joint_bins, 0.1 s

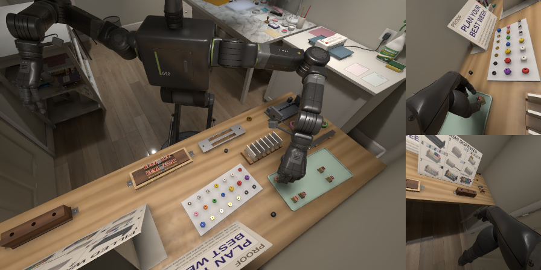R joints 57 114 -33 131 99 -64 29, 317 -399 242, 0 0 -100, 100 0 0, 96, tips 15 -12 123, 21 106 124, 4 106 125, -13 107 122, -28 104 102. L joints 119 99 -125 112 80 -44 6, 399 461 50, 4 -2 -100, -99 17 -4, 10, tips 16 -29 124, 15 -64 126, 6 -44 74, -10 -40 66, -21 -39 60. Torso joints 276. Base. Camera 721 218 694, -58 -9 -81, -15 99 0

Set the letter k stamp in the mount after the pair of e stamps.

128 128 128 128 128 128 128 255 128 128 128 128 128 128 128 128 128 128 128 128 128 128 128 128 128 128 128 128 128 128 27 128 128 128 128 128 128 128 128 128 128 128 128 128 128 128 128 128 128 128
